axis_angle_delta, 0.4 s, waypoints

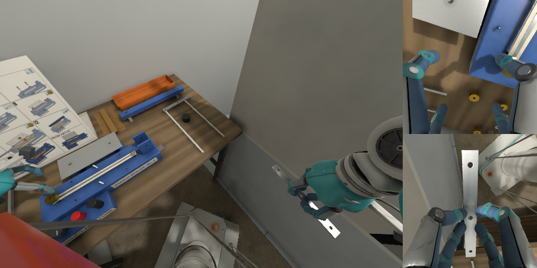R 283 -172 126, 0 -1 -100, -8 100 -1, 20, tips 0 -14 122, 19 0 123, 0 19 123, -16 0 123. L 55 470 79, -3 6 -100, 52 -85 -7, 100, tips 0 53 124, 60 0 123, 0 -60 123, -59 0 123. Base. Head 20 55. Camera 146 27 454, 54 19 -82, 34 -94 0

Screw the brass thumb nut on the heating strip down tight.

right position: -0.2 -0.2 0.1; rotation: 0.73 -0.68 0.01 0.2; gripper: 0.5; thumb: 0.0 0.8 -0.4; index: -1.3 0.0 -0.6; middle: 0.0 -1.3 -0.6; ring: 1.3 0.0 -0.6
left position: -1.1 -1.0 -0.1; rotation: -0.46 0.38 -0.80 2.6; gripper: 10.8; thumb: 0.0 0.7 -0.1; index: -0.4 0.0 0.0; middle: 0.0 0.3 0.0; ring: 0.4 0.0 0.0
base: 0.0 0.0 0.0
